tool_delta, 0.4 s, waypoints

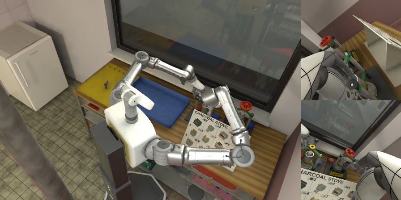R 382 1152 958, 0 100 0, 81 0 58, 104, tips 9 -10 133, 25 112 135, 6 113 135, -11 113 131. L 348 1373 1283, 0 100 1, -88 0 48, 19, tips 16 -36 133, 25 -72 135, 6 -70 134, -11 -47 60. Base. Camera 2407, -1 74 67, 100 1 0

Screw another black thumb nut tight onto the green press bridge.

R499499500500500500500t500500500m500500500r500500500 L501499500500500495486t501470487i499514496m500509496r500501500 B500500500
